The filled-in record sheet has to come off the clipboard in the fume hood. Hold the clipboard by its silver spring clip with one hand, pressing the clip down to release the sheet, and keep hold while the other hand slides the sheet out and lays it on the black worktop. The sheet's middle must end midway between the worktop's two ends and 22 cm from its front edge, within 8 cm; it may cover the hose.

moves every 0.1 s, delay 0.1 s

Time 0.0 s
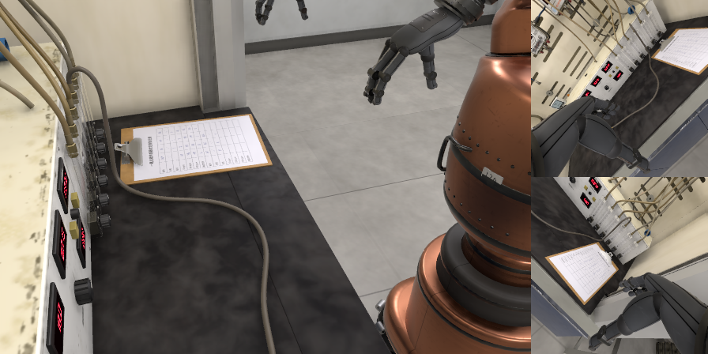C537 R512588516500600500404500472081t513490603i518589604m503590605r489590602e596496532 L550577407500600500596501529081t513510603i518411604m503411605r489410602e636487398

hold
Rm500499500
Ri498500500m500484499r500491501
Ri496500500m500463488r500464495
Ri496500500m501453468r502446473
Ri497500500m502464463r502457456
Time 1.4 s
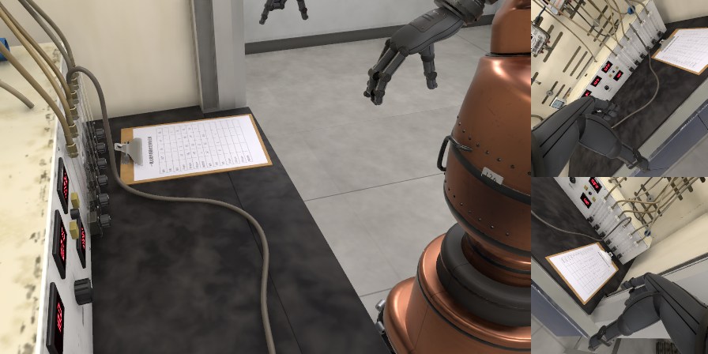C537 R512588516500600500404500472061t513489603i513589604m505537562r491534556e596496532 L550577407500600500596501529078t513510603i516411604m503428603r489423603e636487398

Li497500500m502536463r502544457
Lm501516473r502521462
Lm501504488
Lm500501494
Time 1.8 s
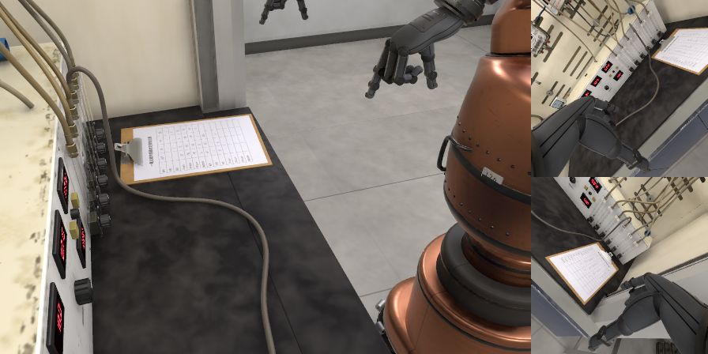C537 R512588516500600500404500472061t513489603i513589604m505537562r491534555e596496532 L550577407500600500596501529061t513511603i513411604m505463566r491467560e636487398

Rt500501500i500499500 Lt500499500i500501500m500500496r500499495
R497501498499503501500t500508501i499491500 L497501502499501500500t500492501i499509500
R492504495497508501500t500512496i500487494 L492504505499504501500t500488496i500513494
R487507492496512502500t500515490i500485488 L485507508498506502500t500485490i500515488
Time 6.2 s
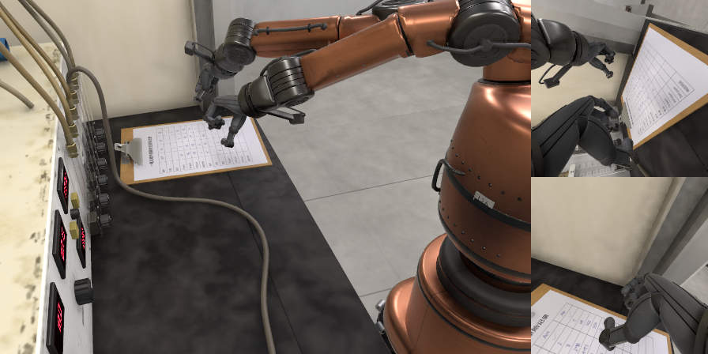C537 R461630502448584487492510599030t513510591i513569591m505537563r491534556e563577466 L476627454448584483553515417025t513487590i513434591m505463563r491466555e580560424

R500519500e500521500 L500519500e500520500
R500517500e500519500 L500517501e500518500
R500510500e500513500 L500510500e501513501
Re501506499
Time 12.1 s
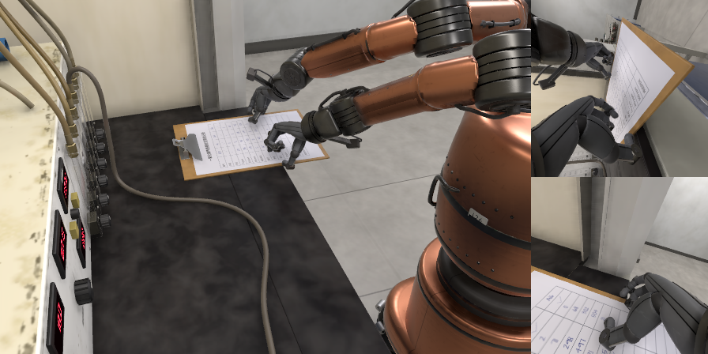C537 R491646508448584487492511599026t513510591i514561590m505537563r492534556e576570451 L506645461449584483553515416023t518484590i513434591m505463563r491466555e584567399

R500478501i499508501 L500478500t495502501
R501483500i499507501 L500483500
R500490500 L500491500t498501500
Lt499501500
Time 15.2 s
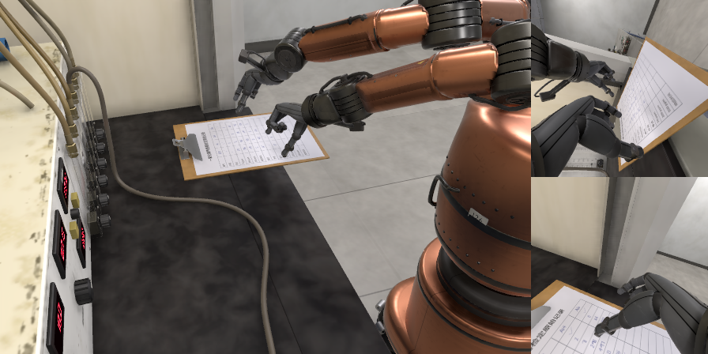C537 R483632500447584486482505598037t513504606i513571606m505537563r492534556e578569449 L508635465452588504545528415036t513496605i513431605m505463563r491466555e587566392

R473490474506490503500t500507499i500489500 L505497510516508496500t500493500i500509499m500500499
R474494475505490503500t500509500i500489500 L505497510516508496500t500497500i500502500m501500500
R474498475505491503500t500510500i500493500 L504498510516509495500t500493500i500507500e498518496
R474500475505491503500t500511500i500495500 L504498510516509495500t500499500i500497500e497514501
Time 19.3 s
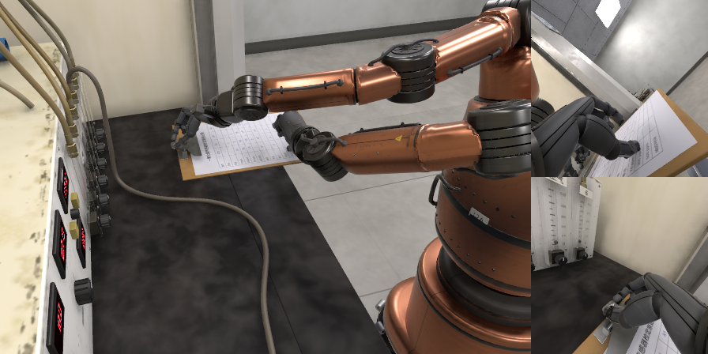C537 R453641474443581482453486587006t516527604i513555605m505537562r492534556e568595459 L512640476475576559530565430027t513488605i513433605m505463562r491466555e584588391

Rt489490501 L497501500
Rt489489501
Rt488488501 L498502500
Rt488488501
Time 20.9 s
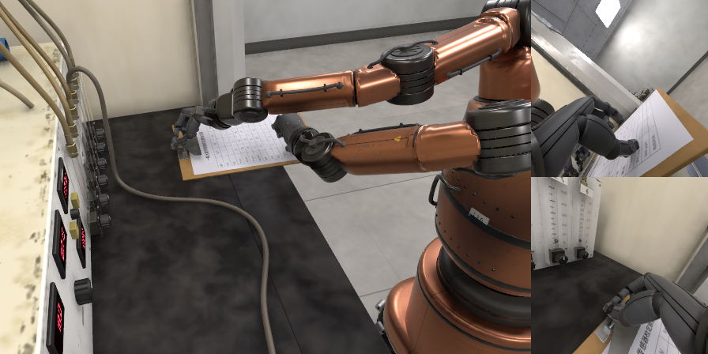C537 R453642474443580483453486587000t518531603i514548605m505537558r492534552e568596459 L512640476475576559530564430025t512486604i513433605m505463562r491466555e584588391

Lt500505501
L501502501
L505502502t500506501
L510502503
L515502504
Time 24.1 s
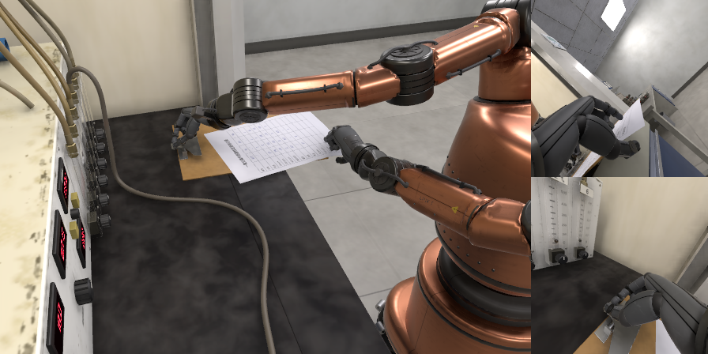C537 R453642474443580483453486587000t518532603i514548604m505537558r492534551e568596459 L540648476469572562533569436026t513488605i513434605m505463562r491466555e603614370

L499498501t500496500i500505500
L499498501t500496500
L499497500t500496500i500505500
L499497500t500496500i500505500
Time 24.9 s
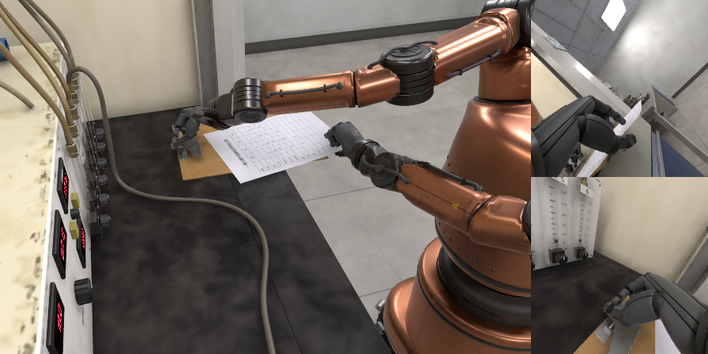C537 R453642474443580483453486587000t518532603i514548604m505537558r492534551e568596459 L540646476469572562533569436009t513477605i513446605m505463562r491466555e602612369

L499498500t499495500i500505500
L499498500t500495500i501505500
L499498501t500495500i501505500
L499498501t500495500i500506500
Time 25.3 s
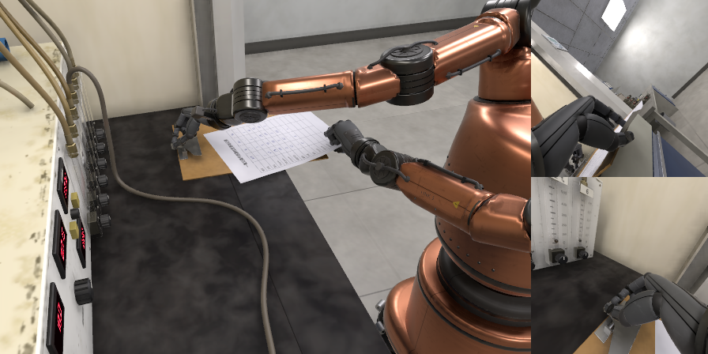C537 R453642474443580483453486587000t518532603i514548604m505537558r492534551e568596459 L540645476469572562533569436002t512472605i513452606m505463562r491466555e602612369

L499497500t500495500i500505499
L500495499t500495500i501505499
L501491497t500494500i501505499
L502488496t500493500
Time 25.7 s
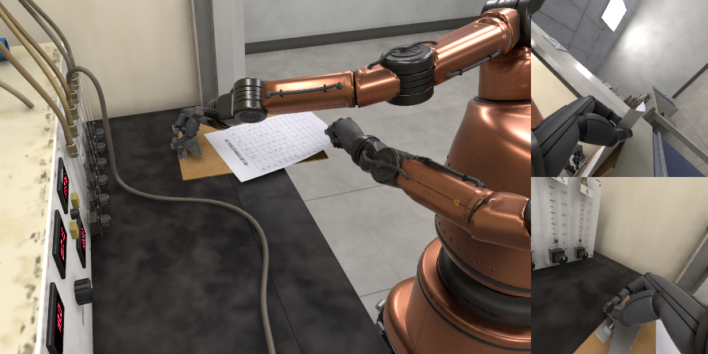C537 R453642474443580483453486587000t518532603i514548604m505537558r492534551e568596459 L540643475469572562533569436000t513467605i514456606m505463562r491466555e602611368

L502486496t500493499i500503499
L502485496t500490496i501509497m500500499
L501487496t501483494i502516494m500500497r500500497
L500492498t502480493i504519492
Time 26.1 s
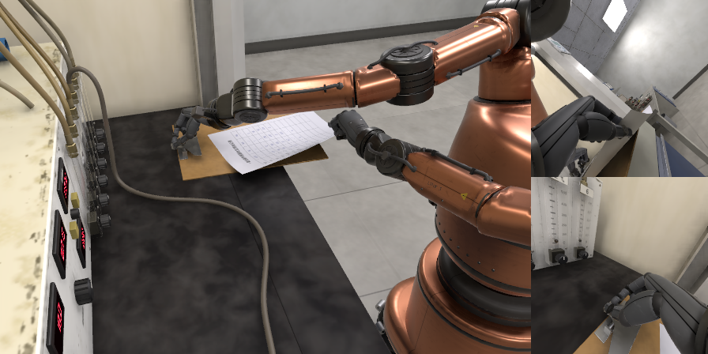C537 R453642474443580483453486587000t518532603i514548604m505537558r492534551e568596459 L542637473469572562533569436000t512466606i514456606m505463562r491466555e603606365

Lm500500497
L499500500i501518492m501500497r500500498
Lr500500498
Lm500500497r500500498
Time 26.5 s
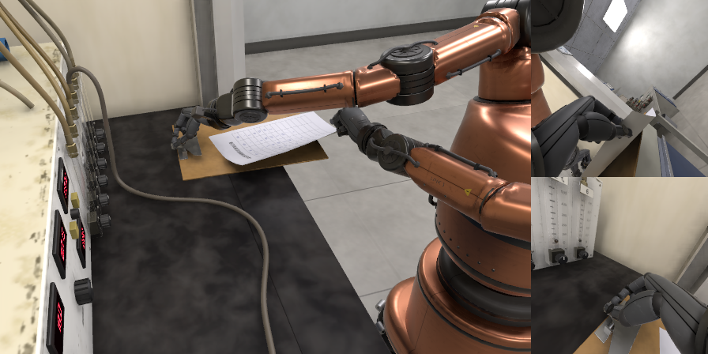C537 R453642474443580483453486587000t518532603i514548604m505537558r492534551e568596459 L542635473469572562533569436000t512466606i514457605m505463558r491466552e603605365

Lr500500498
Lm500500497r500499498
Lr500499498
Lm500500498r500499498
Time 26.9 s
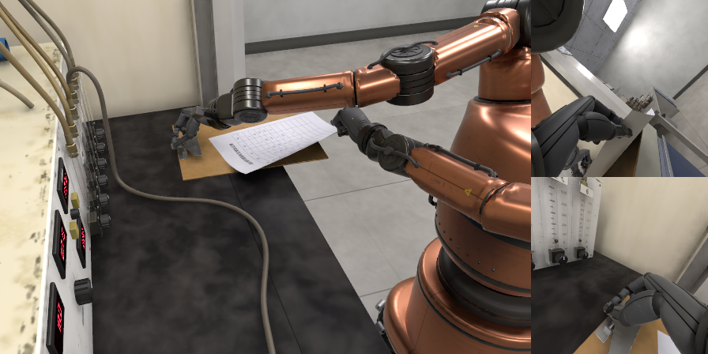C537 R453642474443580483453486587000t518532603i514548604m505537558r492534551e568596459 L542635473469572562533569436000t512466606i514457605m505463555r491465549e603605365

L498500499m500499498
L495499492r500499499
L491497483r500499499
L488496476
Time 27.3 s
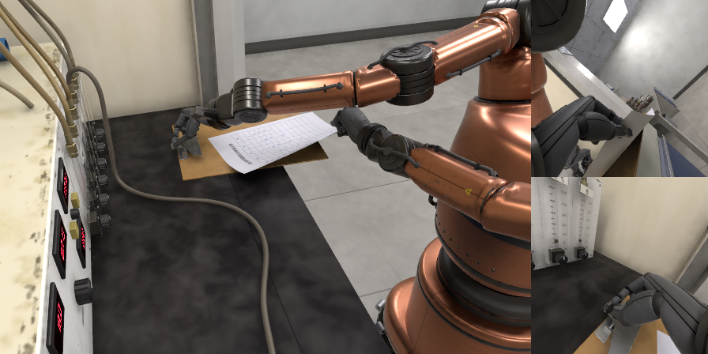C537 R453642474443580483453486587000t518532603i514548604m505537558r492534551e568596459 L541635472469572562533569436000t512466606i514457605m505462553r491465548e603603364

L488495472
L488495469498500499500
L489495467496500498500
L490495465495500498500
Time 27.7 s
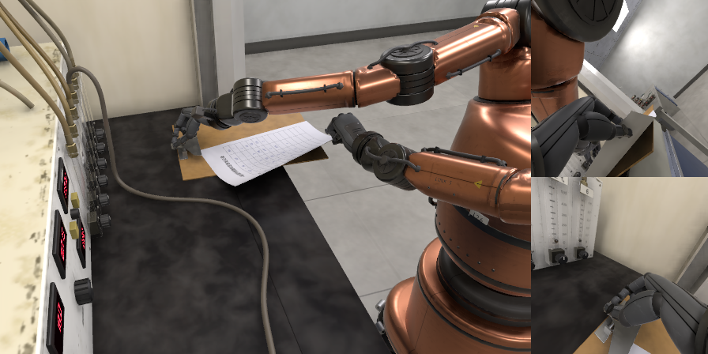C537 R453642474443580483453486587000t518532603i514548605m505537558r492534551e568596459 L537633460469573561533569435000t512466606i514457605m505462552r491464547e604590361

L491495463495500497500e506461499
L491495461496500497500e508469498
L490496460497499498500
L489498458498497499500
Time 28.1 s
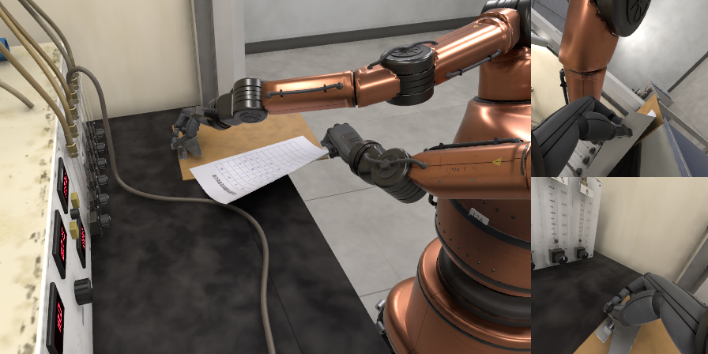C537 R453642474443580483453486587000t518532603i514548604m505537558r492534551e568596459 L533630442472578556536563431000t513466606i514457605m505462552r491464547e608572360

L489499456499496500500
L489499455500496500500
L488499455500496500500e507497495
L488500455500496499500e506501495
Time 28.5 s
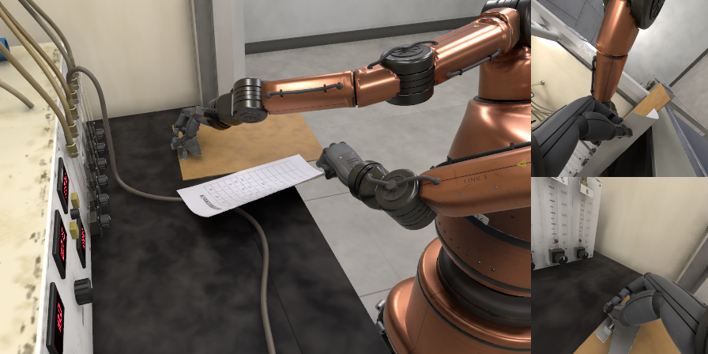C537 R453642474443580483453486587000t518532603i514548604m505537558r492534551e568596459 L529629423469578554540562432000t513466606i514457605m505462552r491464547e611569358

L488501456499496499500e505502496
L488502456499495500500
L488503456500493500500
L488506456500491500500
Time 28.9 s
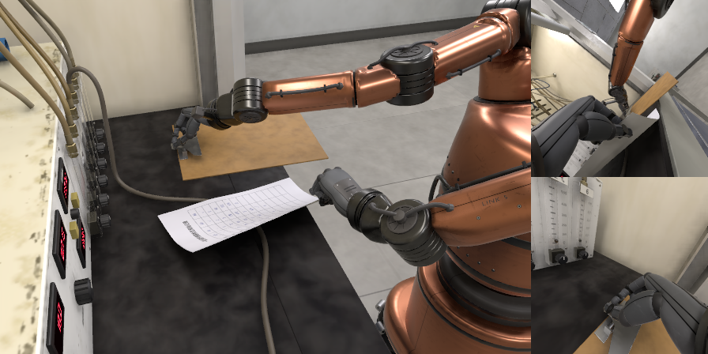C537 R453642474443580483453486587000t518532603i514548604m505537558r492534551e568596459 L525629405466579551544561434000t513466606i514457605m505462552r491464547e613570357

L487507456500491500500
L488508459500490500500
L489510462500490500500e504515494
L491511468500493500500
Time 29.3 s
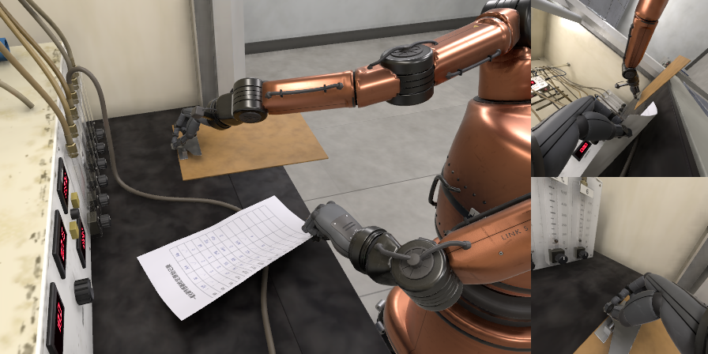C537 R453642474443580483453486587000t518532603i514548604m505537558r492534551e568596459 L520632385459579546553562442000t512466606i514457605m505462552r491464547e615575355

L493511474
L494514478
L495516481
L495516483e490516507
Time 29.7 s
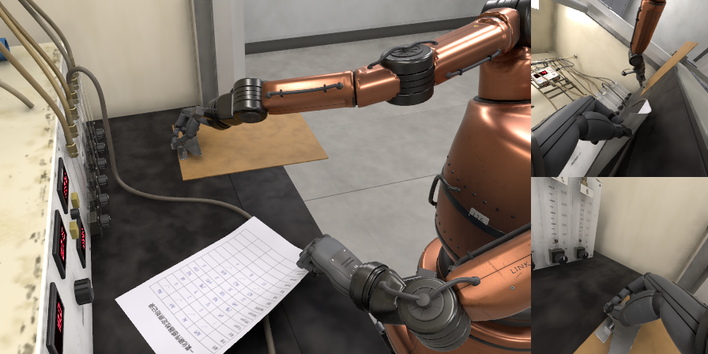C537 R453642474443580483453486587000t518532603i514548604m505537558r492534551e568596459 L517636374457579544555562444000t512466606i514457605m505462552r491464547e613580355

L496513486e489513507
L497508492e495509504
hold
hold
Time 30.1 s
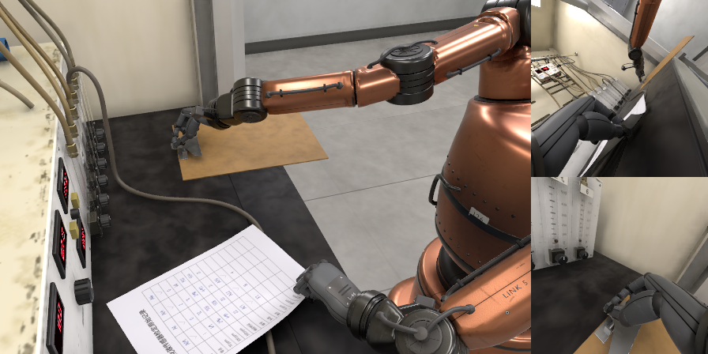C537 R453642474443580483453486587000t518532603i514548604m505537558r492534551e568596459 L516642368457579544555562444000t512466606i514457605m505462552r491464547e609587357

hold
hold
hold
L499500499t502482494i503515494m500500501
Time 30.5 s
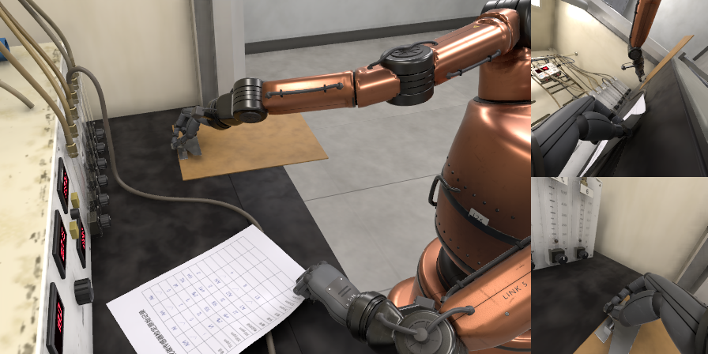C537 R453642474443580483453486587000t518532603i514548604m505537558r492534551e568596459 L516642368457579544555562444000t512466606i514457605m505462552r491464547e609586357

L500500498t501494497i500504498m500501504r500501503
L501501498t501510499i499486501m500500506r500501504
L503501497t501514499i498481501m500501508r500503506
L505499494t500516498i498478499r500502506
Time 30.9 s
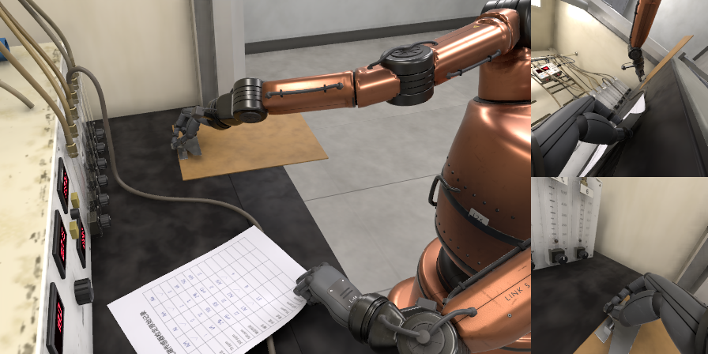C537 R453642474443580483453486587000t518532603i514548604m505537558r492534551e568596459 L517642367457579544555562444000t513470605i513453606m505463557r491465550e610586357

L508498490t500510499i500490499m500500502r500501505
L510498488i500498499m500500502
L511498487
L511497486
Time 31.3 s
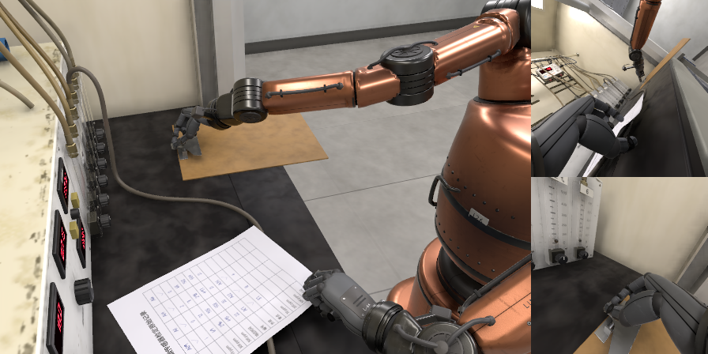C537 R453642474443580483453486587000t518532603i514548604m505537558r492534551e568596459 L522641362457579544555562444019t513482604i513438605m505464562r491467556e613585355

L510497488
L506499492
hold
hold
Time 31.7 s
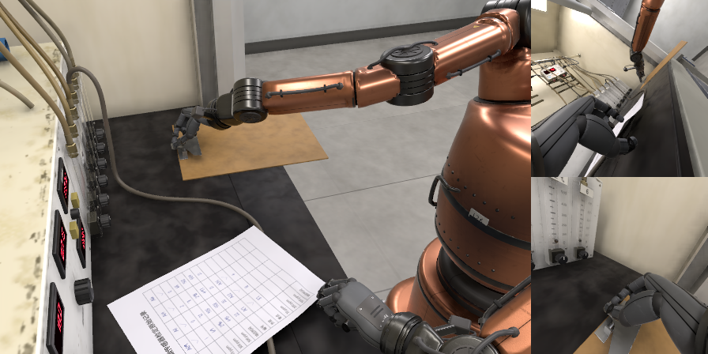C537 R453642474443580483453486587000t518532603i514548604m505537558r492534551e568596459 L525640359457579544555562444019t513482604i512439605m505464563r491467556e615584353

hold
R501507502i499499500 L504491499
R501503502t494496501i499502500m500500501r500500502 L510481496
R502500502t494494502i498505501m500500502r500500504 L515473494
R502499502t495493501i499506501 L518471493e519473493
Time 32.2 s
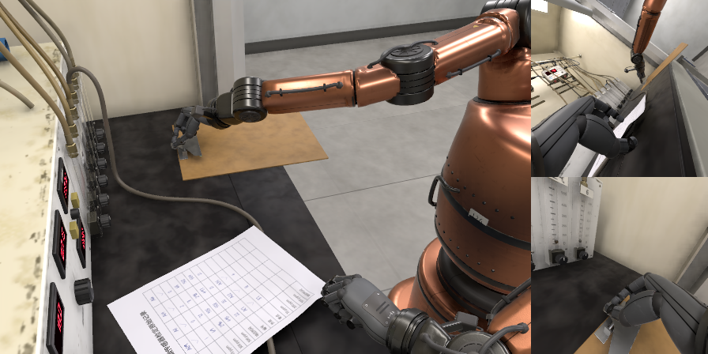C537 R453641474443580483453486587000t518532603i514548604m505537558r492534552e568596458 L527636358457579544555562444019t513482604i512439605m505464563r491467556e617580352

R502498502t494492501i499506501m500500502 L518469493e520472495
R502497501t493492501i499506501m500500502 L518468493e520472497
R502493500t494494501 L518468494e519474498
R504488501t496496501i500501500m500500501 L519470493
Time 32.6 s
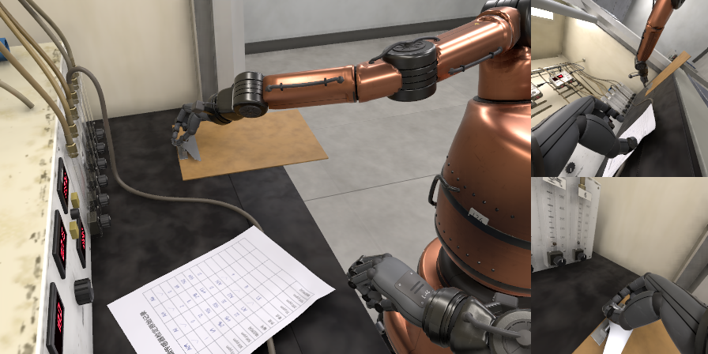C537 R454639475444581483454486587007t513526604i513554605m505537561r492534555e568593457 L534623355457579544556562444019t513482604i512439605m505464563r491467556e625568350

R509483502t501500500i500499500m500500501 L516475494500500500500
R515481504t502502500 L511482496
R521480505 L505491498
R527482506t501502500e520474479 L502497499
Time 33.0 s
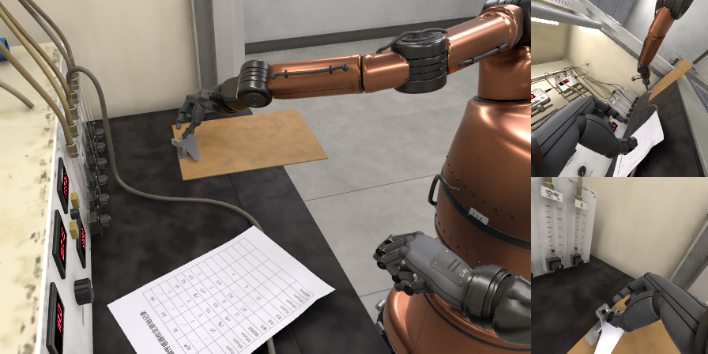C537 R457633476444581483454486587010t511523605i513554605m505537562r492534555e571587453 L541612353457579543556561444019t513482604i512439605m505464563r491467556e631559350

R536490507500502496500t501501500e523475479
R544497508501504493500e525475480
R549500509501506491500e526478481
R552502510501507489500
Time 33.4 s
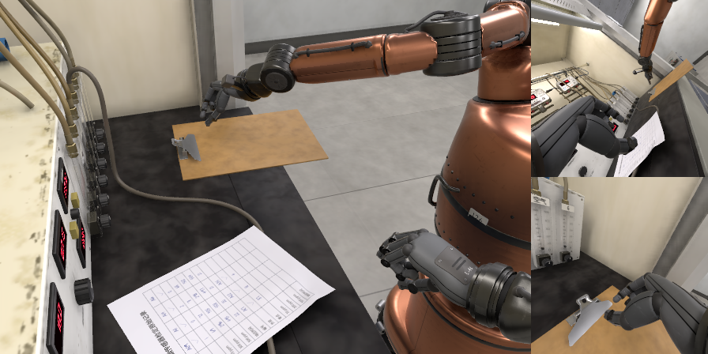C537 R472628479447584485455488589008t512525605i513554605m505537562r492534555e581575444 L541612352457579544556561444019t513482604i512439605m505464563r491467556e632559350

R553502510501507489500
R553502510501506489500
R554502510501506489500
R554502510501507489500
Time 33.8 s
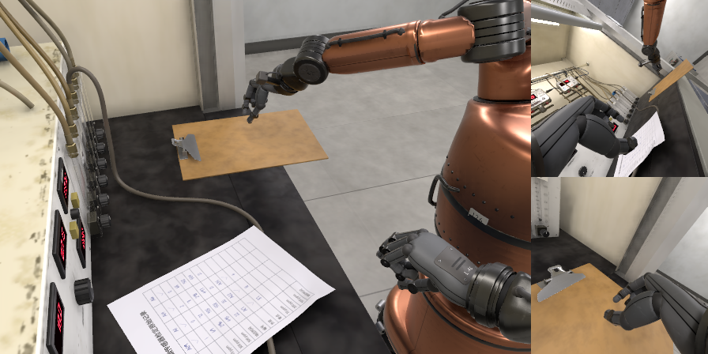C537 R495630483459591490462493592008t512525605i513554605m505537562r492534555e593567438 L541612352457579544556561444019t513482604i512439605m505464563r491467556e632559350

R553501510501507489500
R552501510501506489500e526494490
R552502510501507489500e525496491
R550505510501507490500e523496493
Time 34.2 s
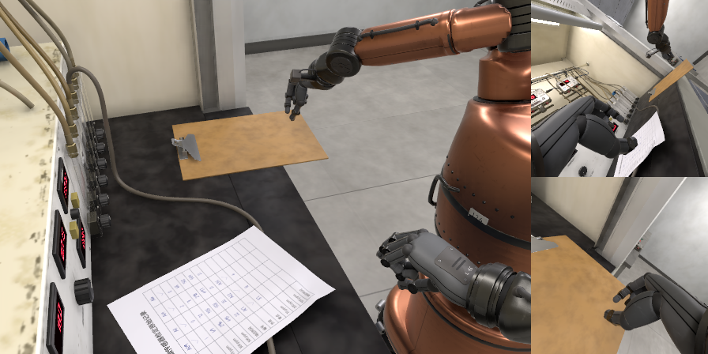C537 R518631487473596494470498595008t512525605i513554605m505537562r492534555e604561433 L541612352457579544556561444019t513482604i512439605m505464563r491467556e632559350

R541512508501505491500e516500494
R529520506501504493500e507506495
R515528503e497511497
R504532501e492514498
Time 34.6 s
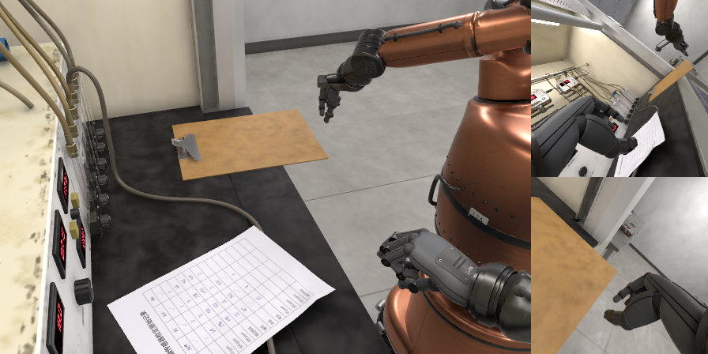C537 R536636490485599497477500597008t512525605i513554605m505537562r492534555e612561431 L542612352457579544556562444019t513482604i512439605m505464563r491467556e632559350

R500528500e491513499
R499520500e492511500
R499510500e494506501
Re497502501
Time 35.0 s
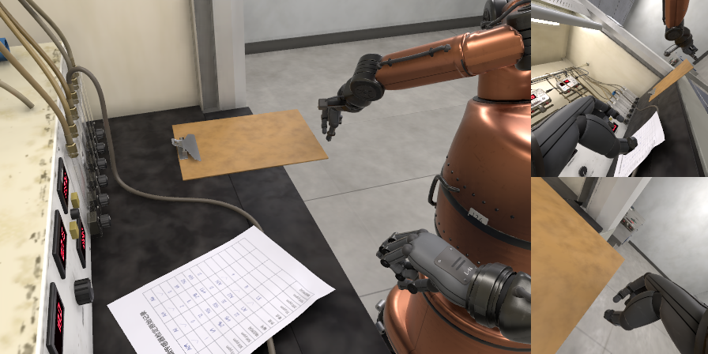C537 R537647490486599497478500597008t512525605i513554605m505537562r492534555e608567430 L541612352457579544556561444019t513482604i512439605m505464563r491467556e632559350

R500500500
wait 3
L501499501
hold
L501499500
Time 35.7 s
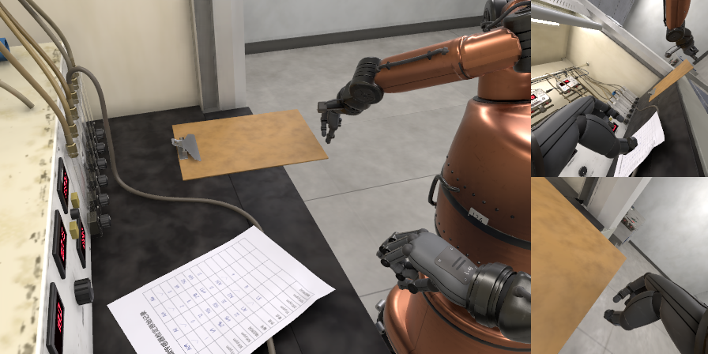C537 R537648490486599497478500597008t512525605i513554605m505537562r492534555e608567430 L542612353457579544556561444019t513482604i512439605m505464563r491467556e632558350

L501499500
hold
hold
R494500499
R487500497
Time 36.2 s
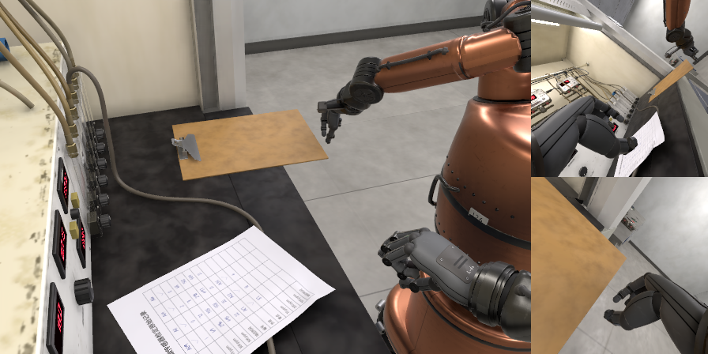C537 R537648490486599497478500597008t512525605i513554605m505537562r492534555e608567430 L542611353457579544556561444019t513482604i512439605m505464563r491467556e632558350

R482500496
R480500496
R479500496
R478499496
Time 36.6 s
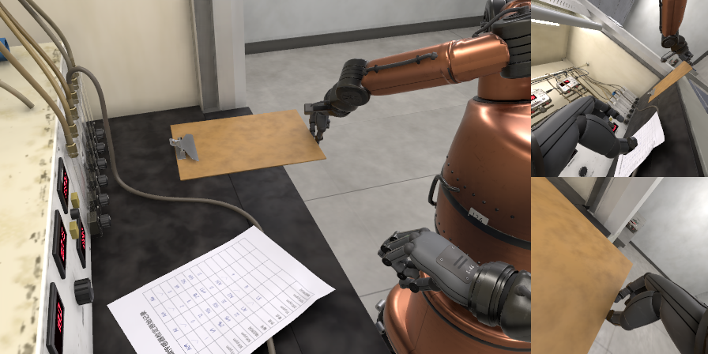C537 R529649489486599497478500598008t512525605i513554605m505537562r492534555e604570431 L542611353457579544556561444019t513482604i512439605m505464563r491467556e632558350

R478500496
R478500496
R477499496
R477500495
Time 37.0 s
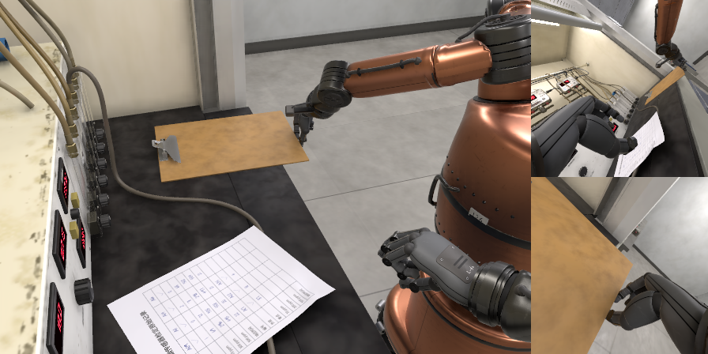C537 R520648487486599497478500597008t512525605i513554605m505537562r492534555e598573433 L542611353457579544556561444019t513482604i512439605m505464563r491467556e632558350

R478500496t501500500e486511506
R478499496e487511506
R480500496
R484500497
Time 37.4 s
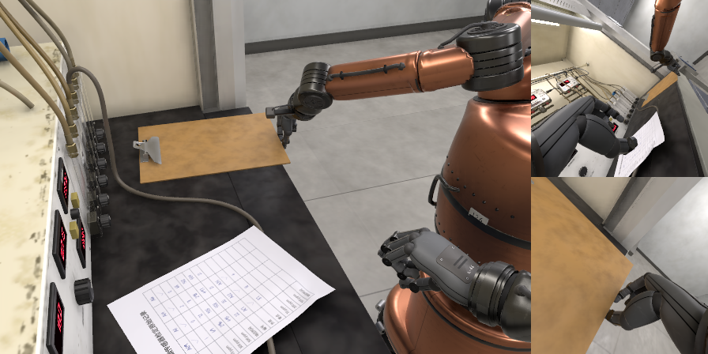C537 R510648485486599497478500597008t513525605i513554605m505537562r492534555e593578435 L542611353457579544556561444019t513482604i512439605m505464563r491467556e632558350

R491500499
hold
hold
hold
R507497502
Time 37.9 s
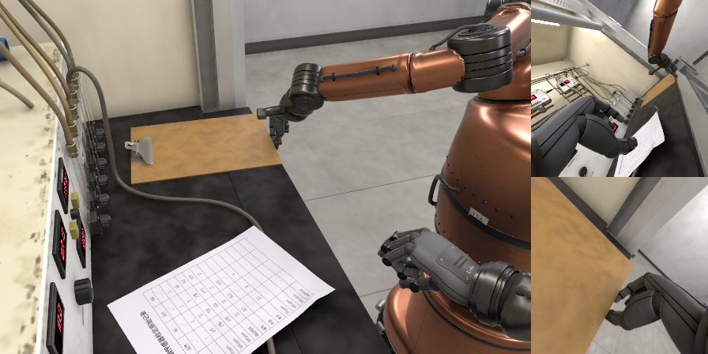C537 R507648484486599497478500597008t513525605i513554605m505537562r492534555e590579437 L542611353457579544556561444019t513482604i512439605m505464563r491467556e632558350

R514493504
R518486505
R517478505
R515468504
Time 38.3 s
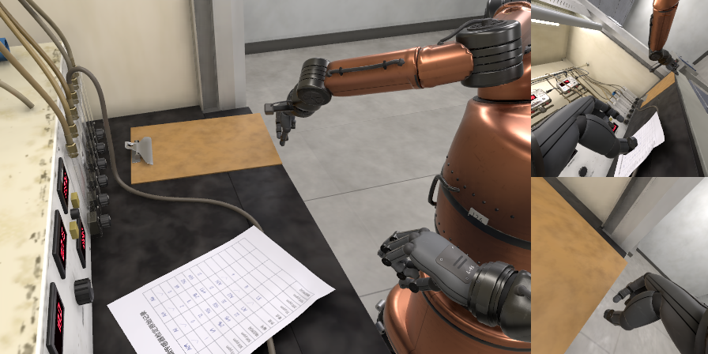C537 R512644486486599497478500597008t513525605i513554605m505537562r492534555e594573435 L542611353457579544556561444019t513482604i512439605m505464563r491467556e632558350

R512462504
R510460504e512478500
R508462503e511482500
R506470501
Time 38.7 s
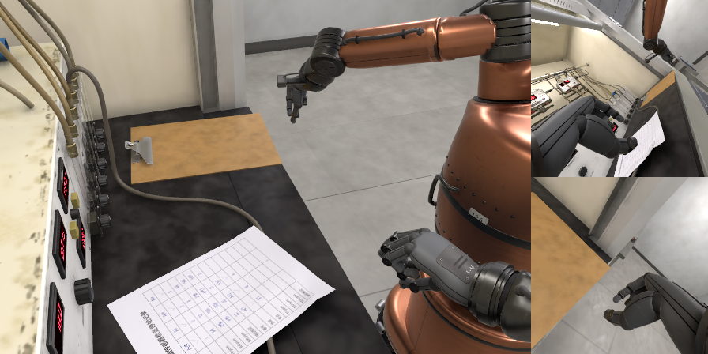C537 R517629487486599497478500597008t513525605i513554605m505537562r492534555e600563434 L542611353457579544556561444019t513482604i512439605m505464563r491467556e632558350

R504479501
R502489501
hold
hold
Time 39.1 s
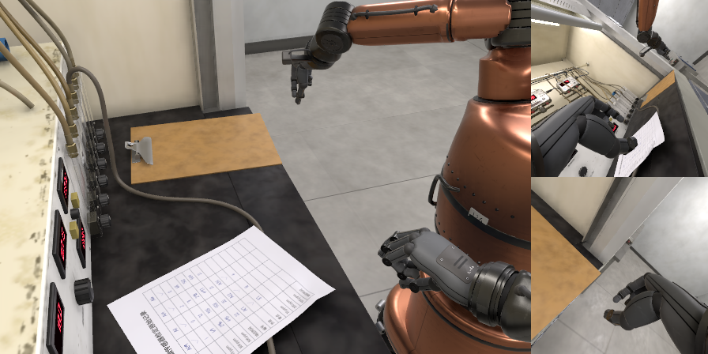C537 R519621488486599497478500597008t513525605i513554605m505537562r492534555e602560435 L542611353457579544556561444019t513482604i512439605m505464563r491467556e632558350

hold
hold
hold
hold
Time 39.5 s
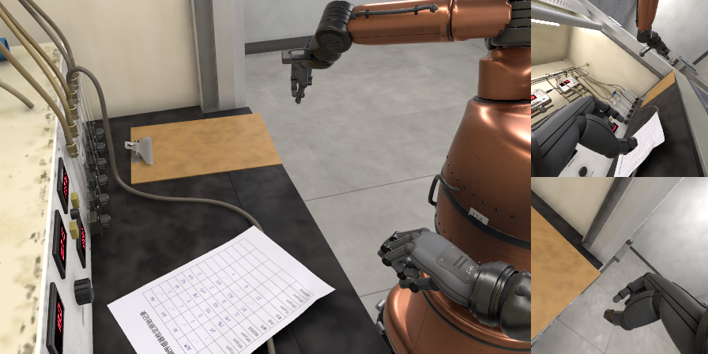C537 R519621488486599497478500597008t513525605i513554605m505537562r492534555e602560435 L542611353457579544556561444019t513482604i512439605m505464563r491467556e632558350

hold
hold
hold
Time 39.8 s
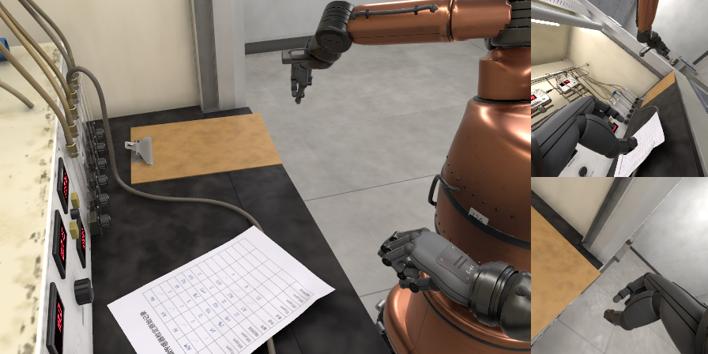C537 R519621488486599497478500597008t513525605i513554605m505537562r492534555e602560435 L542611353457579544556561444019t513482604i512439605m505464563r491467556e632558350

R500500501
hold
hold
R501500500
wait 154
done
